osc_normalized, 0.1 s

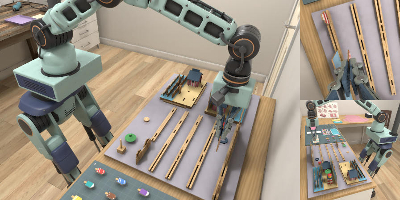R 675 -13 165, 1 0 -100, -100 0 -1, 2. Base. Camera 718 -564 662, -37 71 -60, 88 47 1

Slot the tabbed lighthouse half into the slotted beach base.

[-0.089, 0.114, -0.009, 0.000, 0.000, 0.000, 1.00, 0.000, 0.000, 0.000]
